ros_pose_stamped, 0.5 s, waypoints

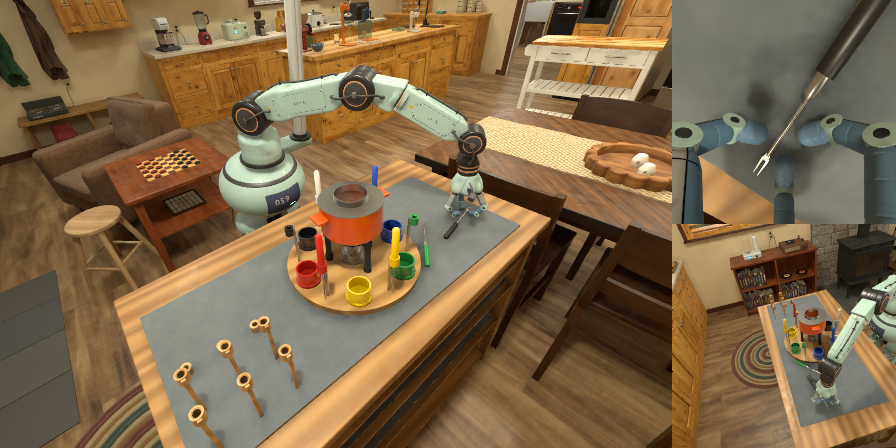R 589 355 18, 8 3 -100, -98 -17 -8, 29, tips 0 -24 133, 19 11 132, -18 11 132. Base. Camera 973 -476 639, -62 49 -61, 65 75 -6
pose: {position: {x: 0.5893, y: 0.3550, z: 0.0180}, orientation: {x: -0.766, y: 0.642, z: -0.023, w: 0.035}}
gripper: {position: 0.0289}
thumb: {thumb_x: 0.0000, thumb_y: -0.0240, thumb_z: 0.1330}
index: {index_x: 0.0190, index_y: 0.0110, index_z: 0.1322}
middle: {middle_x: -0.0184, middle_y: 0.0108, middle_z: 0.1320}
base: {forward: 0.0000, left: 0.0000, turn_left: 0.000}

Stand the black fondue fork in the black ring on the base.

pose: {position: {x: 0.5929, y: 0.2977, z: 0.0545}, orientation: {x: -0.766, y: 0.642, z: -0.009, w: 0.019}}
gripper: {position: 0.0378}
thumb: {thumb_x: 0.0000, thumb_y: -0.0268, thumb_z: 0.1324}
index: {index_x: 0.0238, index_y: 0.0137, index_z: 0.1330}
middle: {middle_x: -0.0234, middle_y: 0.0135, middle_z: 0.1323}
base: {forward: 0.0000, left: -0.0001, turn_left: 0.000}
